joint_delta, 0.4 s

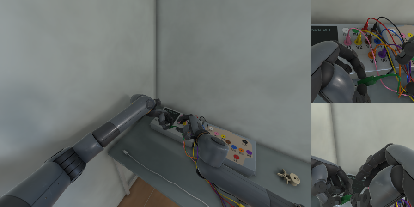R joints 12 51 -43 125 -16 -48 112, 568 -102 213, 50 53 -68, 86 -37 34, 23, tips 17 27 124, 25 67 124, 6 66 124, -13 40 67. L joints 49 22 -40 78 73 -69 36, 604 -60 149, -51 -48 -71, -84 43 32, 1, tips 17 -33 108, 25 -56 109, 6 -45 64, -14 -43 56. Torso joints 618. Base. Camera 137 3 667, 80 2 -61, 3 -100 0

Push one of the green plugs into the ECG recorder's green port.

R499502501500501502500499t500500500i500500500m500501500r500500499 L496504500513497498508499t502493497i499508495m500500500r500500501 B500500500
